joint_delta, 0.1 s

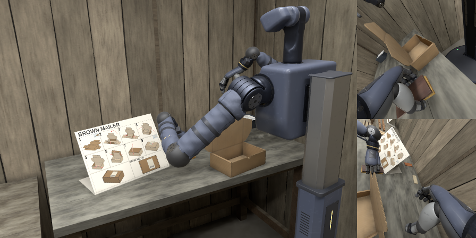R joints 71 39 -49 116 70 -89 26, 501 -100 1162, 0 0 -100, 77 64 0, 76, tips 15 1 124, 21 92 126, 4 92 125, -13 93 122, -27 91 109. L joints 22 46 -23 100 -94 88 111, 439 241 909, 1 -1 -100, 10 100 -1, 50, tips 16 -11 124, 21 -76 125, 4 -76 126, -13 -75 122, -27 -83 109. Torso joints 769. Base. Camera -720 1013 1522, 81 -51 -30, -54 -84 -4

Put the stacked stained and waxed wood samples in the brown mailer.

R500500500501499500500500t500500500i500500500m500500500l499503499 L396563553606524463536485t500481498i500508499m500507498r500503500l500500500 B500500500
